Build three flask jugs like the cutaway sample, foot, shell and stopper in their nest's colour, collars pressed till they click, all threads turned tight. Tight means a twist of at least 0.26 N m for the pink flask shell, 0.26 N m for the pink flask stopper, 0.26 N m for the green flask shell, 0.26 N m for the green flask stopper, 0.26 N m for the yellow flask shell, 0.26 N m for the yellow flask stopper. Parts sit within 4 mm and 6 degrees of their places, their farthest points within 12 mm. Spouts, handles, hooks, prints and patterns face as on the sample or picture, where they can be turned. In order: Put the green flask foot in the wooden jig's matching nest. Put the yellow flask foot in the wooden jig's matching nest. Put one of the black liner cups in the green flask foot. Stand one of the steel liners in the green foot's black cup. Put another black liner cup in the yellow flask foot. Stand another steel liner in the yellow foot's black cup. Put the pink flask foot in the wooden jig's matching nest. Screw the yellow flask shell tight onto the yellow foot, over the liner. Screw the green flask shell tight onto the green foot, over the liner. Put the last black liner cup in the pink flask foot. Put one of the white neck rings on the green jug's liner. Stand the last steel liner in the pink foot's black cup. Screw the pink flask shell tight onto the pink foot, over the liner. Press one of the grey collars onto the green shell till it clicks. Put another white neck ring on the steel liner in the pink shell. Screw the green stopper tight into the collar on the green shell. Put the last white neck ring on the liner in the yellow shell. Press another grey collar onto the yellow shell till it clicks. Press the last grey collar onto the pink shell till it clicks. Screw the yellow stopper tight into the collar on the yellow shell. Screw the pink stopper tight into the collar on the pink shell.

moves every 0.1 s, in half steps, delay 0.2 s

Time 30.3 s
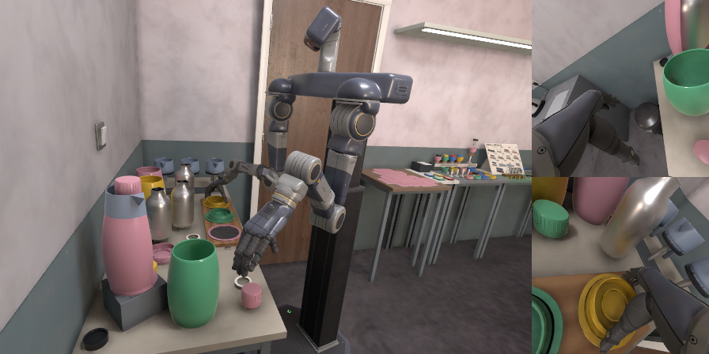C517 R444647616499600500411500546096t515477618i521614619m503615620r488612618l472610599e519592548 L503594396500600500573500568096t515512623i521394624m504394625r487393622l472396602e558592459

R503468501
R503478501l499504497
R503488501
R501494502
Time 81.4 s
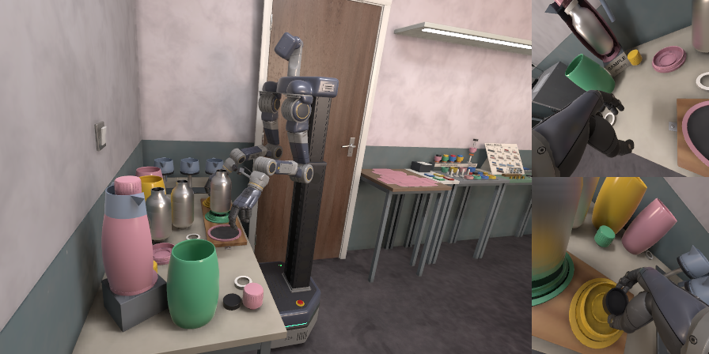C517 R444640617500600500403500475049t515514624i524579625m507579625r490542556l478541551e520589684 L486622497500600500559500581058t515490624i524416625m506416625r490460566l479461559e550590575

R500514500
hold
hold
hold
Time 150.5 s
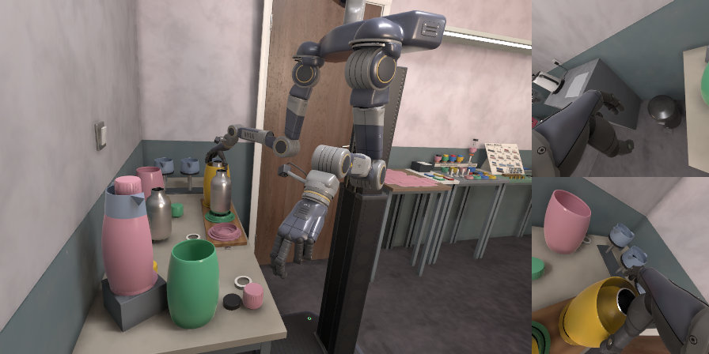C517 R442600616497600507416494553096t515476616i521618617m504618618r487619615l473613596e528556553 L519586381500600500559500581058t515490624i524416625m506416625r490460566l479461559e583555459

R504500500500414500500
R504498500500412500500
R506498499497412499500
R507498501499414498500
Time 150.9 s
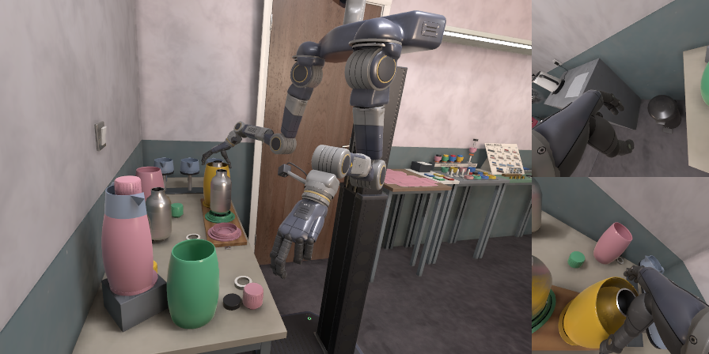C517 R443600616494600503401494492096t515476616i521618617m504618618r487619615l473613596e523554562 L519586381500600500559500581058t515490624i524416625m506416625r490460566l479461559e583555459

R508498502500416500500t500501501i500496503m500496503r500495503l499492506
R505496502500430500500t500508505i500488507m500488507r500487507l499491507
R505496502500450500500t501500500i500488507m500488507l500493505
R504498500500474500500t500506502i500497500m500500499r500496502l500501499
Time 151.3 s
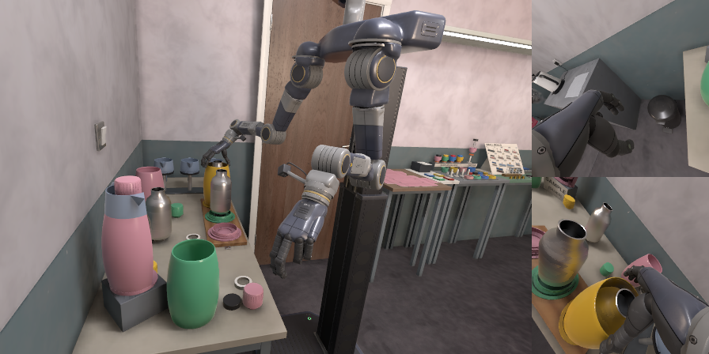C517 R444600615494600499426494432096t515476616i521617617m504618619r488618615l472611598e512546579 L519586381500600500559500581058t515490624i524416625m506416625r490460566l479461559e583555459

R503498498500494500500t499516505i500497500m500502497
R501500497500518500500t499528507i499491501m500498498
R501500497500538500500t500528506i499488503
R500502496500546500500t500526505i499483505m500491503r500499501l500501499
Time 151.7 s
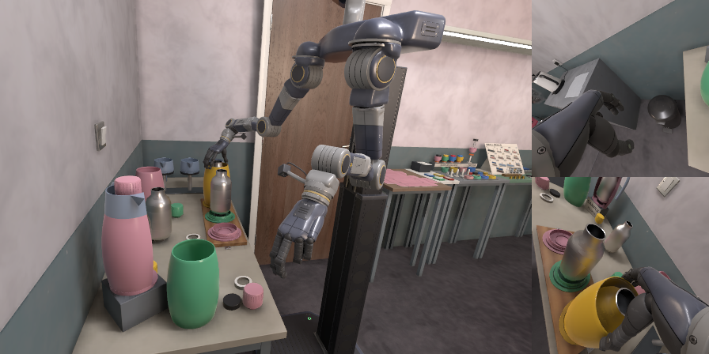C517 R444600616494600497444495417096t516482619i521608622m504611622r487609620l472605602e508540585 L519586381500600500559500581058t515490624i524416625m506416625r490460566l479461559e583555459

R498504497498550501500t500527504i499482505m500490503r500497502l499500500
R496504497499562503500
R496506497499576503500
R497506499499582503500i498482504r500494501l500502499
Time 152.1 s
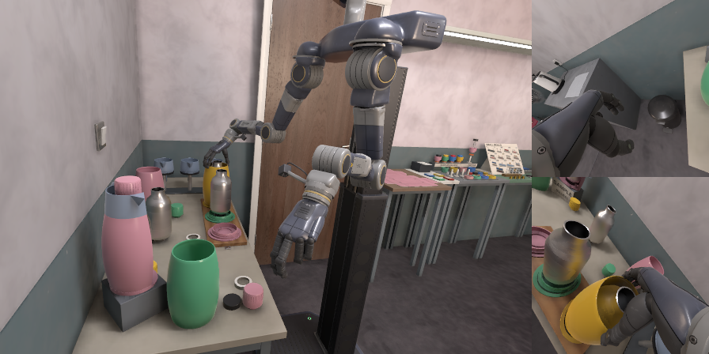C517 R444600616494600499421495439096t516485621i522609622m504610622r488609621l473603603e513547577 L519586381500600500559500581058t515490624i524416625m506416625r490460566l479461559e583555459

R497506502499584503500
R495508503499584503500
R496508505499582503500
R496508505499580503500t497527503r501497501
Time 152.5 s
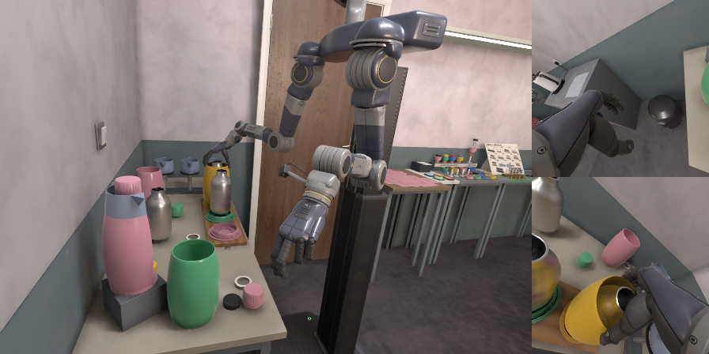C517 R444600615495600503400495493096t517485622i522609622m504610623r487607621l472603603e523554562 L519586381500600500559500581058t515490624i524416625m506416625r490460566l479461559e583555459

R497508506501578502500t496518502i499488503m501494501
R498508508502576503500t496510501i499492503m501496501r501497501
R498508508503576505500t495505500i499492503m501497501r501498501
R499510510502578503500t496503500i499493503
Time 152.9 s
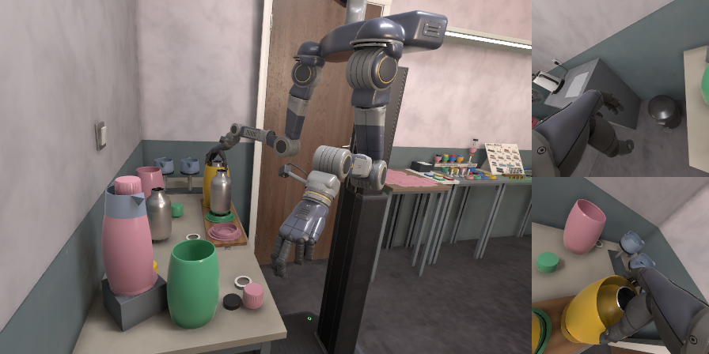C517 R443600615498600505414496551096t518486622i521610622m504611622r487608621l472604602e528556554 L520587381500600500559500581058t515490624i524416625m506416625r490460566l479461559e583555459

R501508511502582503500t497506501i499489503m500495501
R503508510503584501500t499518503i498485503m500493501r500496501
R505508509502584499500t499527504i498482504m500491501r500496501
R507508508502584499500
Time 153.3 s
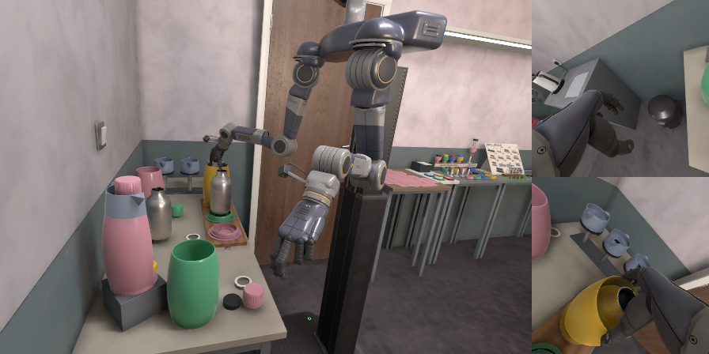C517 R442600616500600506457494590096t515483621i522609623m504610623r488607622l472604602e524555553 L519587381500600500559500581058t515490624i524416625m506416625r490460566l479461559e583555459

R508510509503584501500t499527504i498482504
R507510508503584501500r500496501
R510510506502584499500t501526504
R512508505502576499500
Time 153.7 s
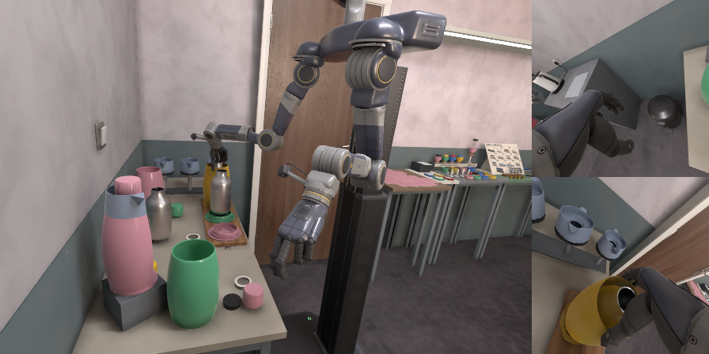C517 R442600617503600505518494598096t514485621i522608622m504610622r488607622l472604602e508550554 L519587381500600500559500581058t515490624i524416625m506416625r490460566l479461559e583555459

R512508505502560499500t504525504m500491502r500495501
R509508504502540499500
R510508501t505521504i498485504m500493502
Rt505514502i497488503m500495501r500497501
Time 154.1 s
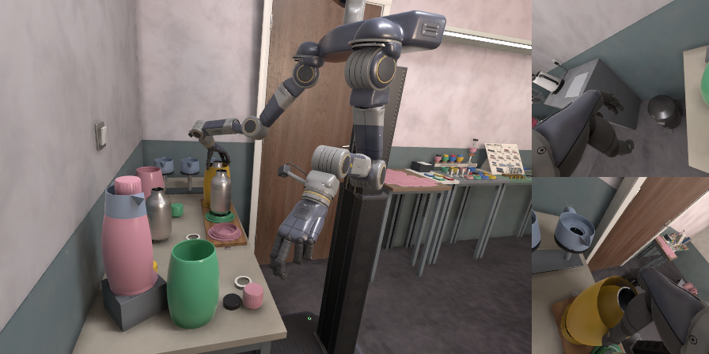C517 R443600618505600503565495576096t513485622i522608622m504610622r488608621l472604602e492539559 L519587381500600500559500581058t515490624i524416625m506416625r490460566l479461559e583555459

R509508500501504497500t505510502i497491503m499496501
R510508501t503506501i497492502m499497501
Rt501508501i498487503m500494501
Rt501508502i499491503m500496501r500498501
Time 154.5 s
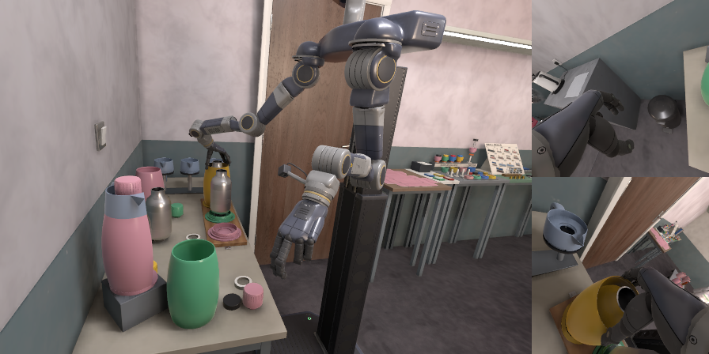C517 R443600618505600502570495571096t516485622i522609622m504611622r488608621l472604602e489536561 L519586381500600500559500581058t515490624i524416625m506416625r490460566l479461559e583555459

R507506501t500503501i500499501m500499500r500501500
R507504501t500501500i500503499m500502499r500502499l500501499
R507502501t500499499i500504498m500504498r500503498l500502498
R505500502t500498498i500504497m500505497r500504497l500504497
R504498500t500496497i500505496m500506496r500508495l499510493
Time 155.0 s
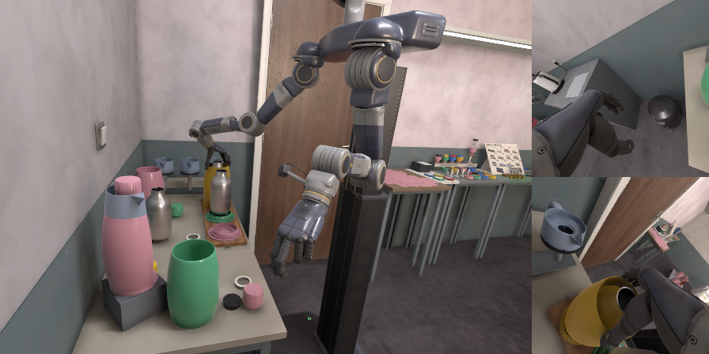C517 R443600618506600503571494571096t516483621i522610622m504611622r488608621l472604602e489536561 L519586381500600500559500581058t515490624i524416625m506416625r490460566l479461559e583555459

R504496500500496500500t499494496i499505496r500509495l500509493
R502496499500484500500t499494496
R502498499501470502500t499497498r500503498l500504497
R500498500501452502500t499500500i500501500
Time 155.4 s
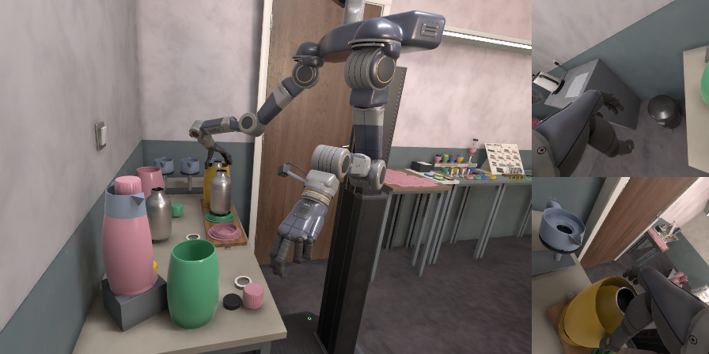C517 R444600618506600502570494571096t516478617i522615618m504617618r487616616l473609599e490537560 L519586381500600500559500581058t515490624i524416625m506416625r490460566l479461559e583555459

R501498497500444500500t500503502i500496503m500495504r500493504l499494504
R501498497500454500500t500512507i500490507m500489507r500488507l499492506
R501498497502468499500t500512507i500489507m500489507r500488506l499496503
R500500500500484500500t500508505i500493504m500495503r500495503l500498502
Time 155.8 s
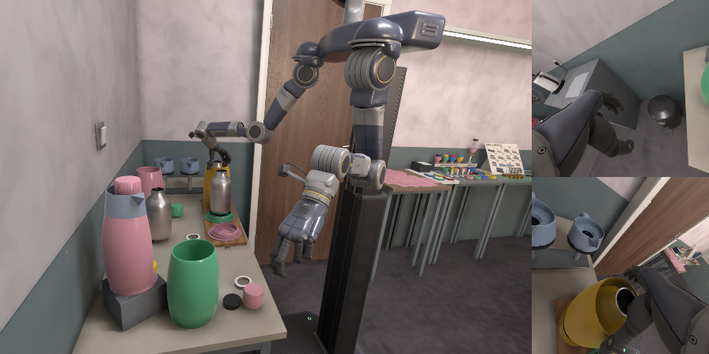C517 R443600618505600504544494590096t515476616i521617617m504617619r487617615l473611598e500545556 L519586381500600500559500581058t515490624i524416625m506416625r490460566l479461559e583555459

R504502503500500500500t499501500r500495501l500497502
R504504503500516500500t499515504i500492503m501496500
R504504503500528500500t499526505i500487504m501494500
R504504503500534500500t501531506i499485504m500492501r500496501
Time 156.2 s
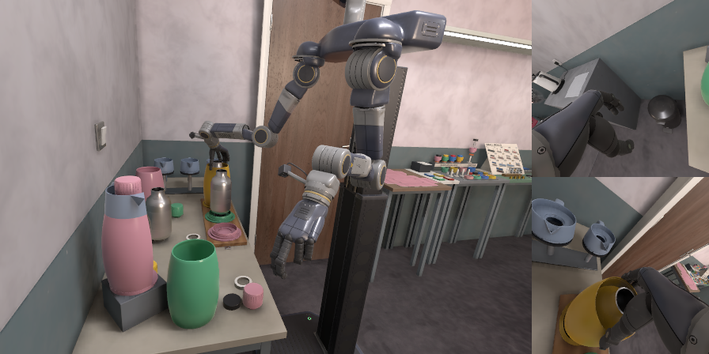C517 R443599618504600505531494595096t516481620i521609623m503609624r488606621l472604602e504548555 L519586381500600500559500581058t515490624i524416625m506416625r490460566l479461559e583555459

R505504502500532500500t503532505i498484504m500491501r500494502
R508506502500522500500t504533504i498482504m500490501r500493502
R508508502500514500500t504533504m500489501
R508510502500512500500t504532504
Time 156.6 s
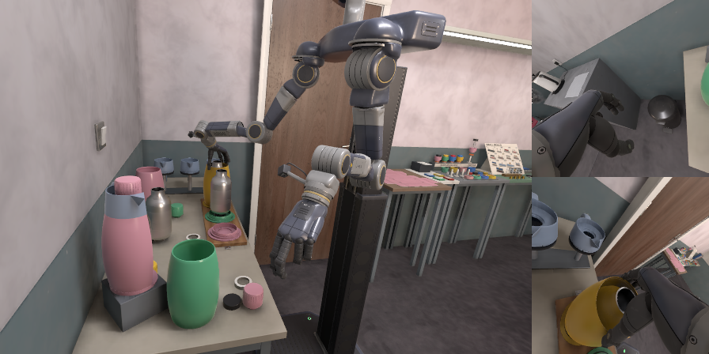C517 R443600618505600504550494587096t513484621i522608623m504609624r488606621l472602603e497543556 L519586381500600500559500581058t515490624i524416625m506416625r490460566l479461559e583555459

R508512502501512497500i498481505
R508512502501512497500t505526504i497484504m500491501r500495501
R509514504502512499500t504517503i497488503m500493501r500496501
R509516504502512499500t505511502i497491503m499495501r500496501
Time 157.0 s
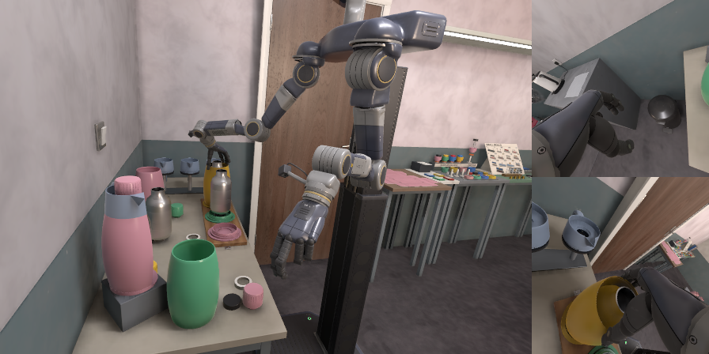C517 R443600618505600504556494583096t514485622i522609623m504610623r488606621l472602603e495541557 L519586381500600500559500581058t515490624i524416625m506416625r490460566l479461559e583555459

R511516503501516497500t505507501i498493502m499495501
R511516503501526497500t506504501i497494502m499496501r499500500
R511514503501530497500t504504501m500495501r500499501
R508514502501520497500t504513503i498489504m500492502r500493502
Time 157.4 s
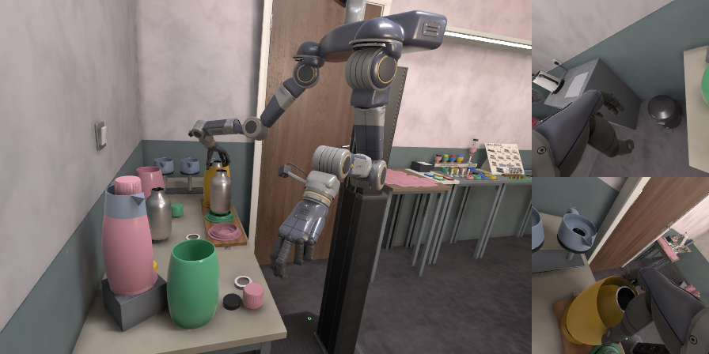C517 R443600618504600503561495579096t515485622i522610622m504611623r488608621l472602603e493540558 L519587381500600500559499581058t515490624i524416625m506416625r490460566l479461559e583555459

Rt506525505i498483505m500489502r500495502
R509512500t506532505i498480505m500488502r500492502
Rt507532505r500493502
hold
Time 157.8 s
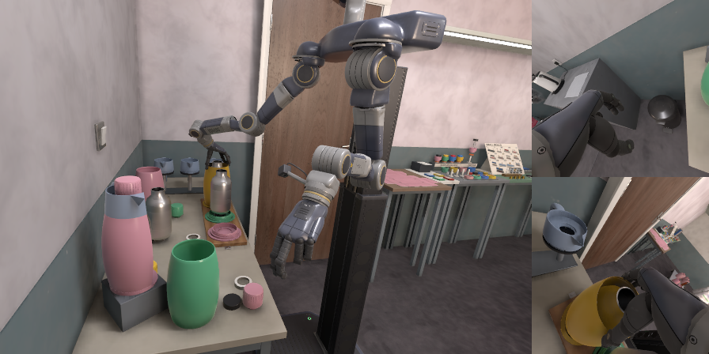C517 R443600618506600503570494571096t514484621i521609623m504610623r487606621l472602603e489536561 L519587381500600500559500581058t515490624i524416625m506416625r490460566l479461559e583555459

Rt504521504i498488503m500493501r500496501
R507512501t501505501i500497501m500498500r500499500
R507508501t499498499i500501500m500501500r500501500l500501500
R510506501t500496498i500501499m500501499r500502499l500502499
R507502501t500496497i500502498m500503498r500503498l500503498
R506498499t500496497i500507496m500505497r500507496l501504497
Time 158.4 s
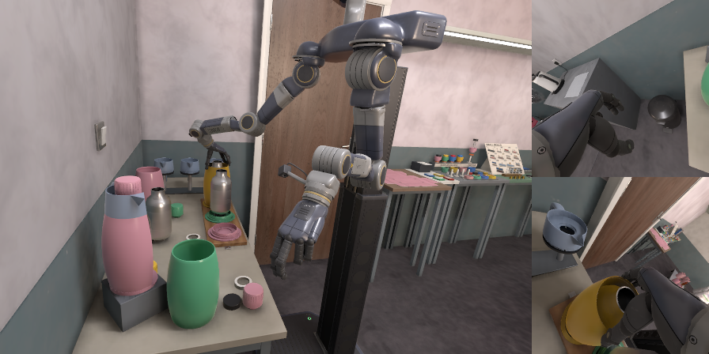C517 R443600618505600503570494571096t514483621i522610622m504611623r487607621l472602603e489536561 L519587381500600500559500581058t515490624i524416625m506416625r490460566l479461559e583555459

R504494500t502494496i499508495m500506496r500509495l501509494
R504492500t498496497r500508495
R503484498t500497498i499504497m500505497r500507495l499511491
R503464496
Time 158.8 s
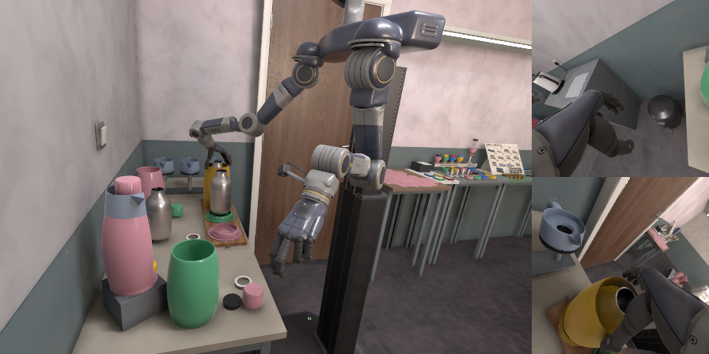C517 R444600618506600503571494570096t515477617i522616619m504616620r487614618l473605602e490537561 L519586381500600500559500581058t515490624i524416625m506416625r490460566l479461559e583555459

R502448487500496500500t501499499l499504496
R505450468500486500500l499504497
R508462445500476500500
R510472428498470501500l499504497
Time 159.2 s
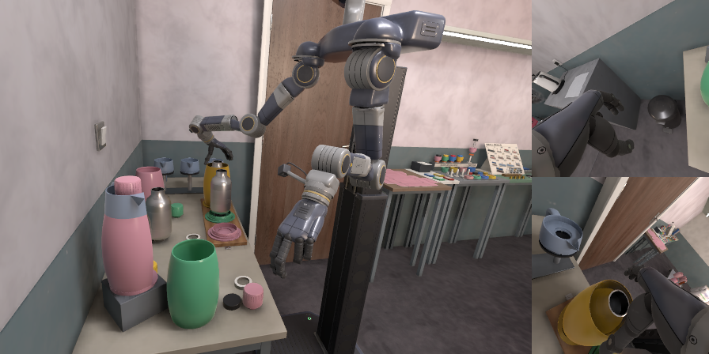C517 R444593617506600503570493571096t515474615i521620616m504620617r487621613l473613596e491538559 L519586381500600500559500581058t515490624i524416625m506416625r490460566l479461559e583555459

R510478421498466501500
R511482418500464500500
R510486416500464500500
R509490417498464501500
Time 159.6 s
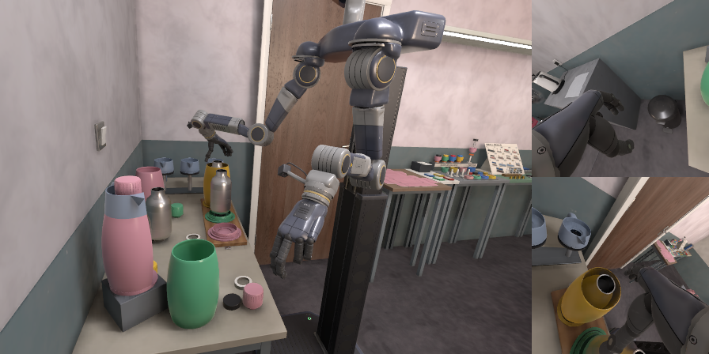C517 R445586602505600504553494585096t515474614i521620616m504620617r487621613l472617593e501546549 L519586381500600500559500581058t515490624i524416625m506416625r490460566l479461559e583555459

R509494417498464501500
R510498416500464500500
R510500416500464500500
R509500417497464499500
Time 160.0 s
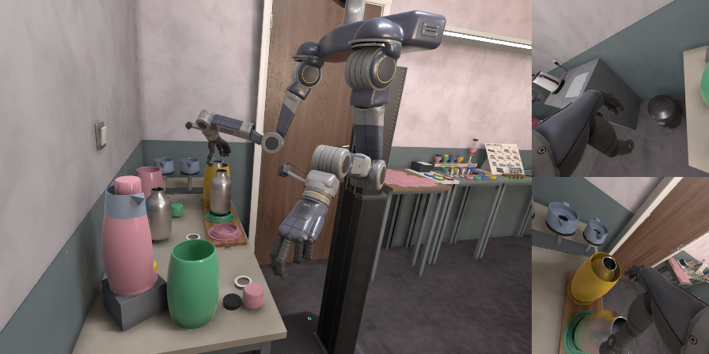C517 R446584584503600505527495596096t515474614i521620616m504620617r487621613l472617592e514552544 L519586381500600500559500581058t515490624i524416625m506416625r490460566l479461559e583555459

R509500417497464499500
R510500416498464501500
R510500416498464501500
R509500417499464498500
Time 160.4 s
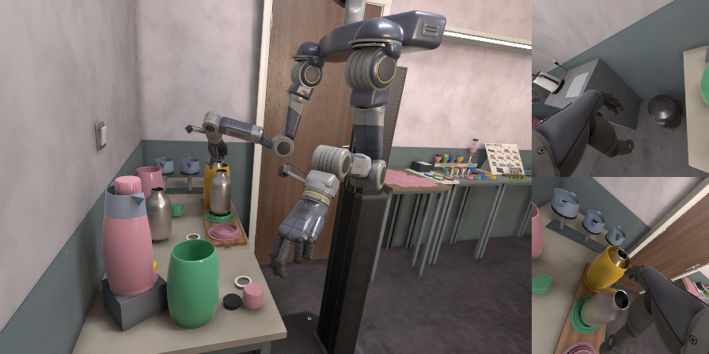C517 R448584565502600505499495600096t515474614i521620616m504620617r487621613l472617592e523555543 L519586381500600500559500581058t515490624i524416625m506416625r490460566l479461559e583555459

R509500417499464498500
R509500417498464501500
R509500417498464501500
R509500417497464499500
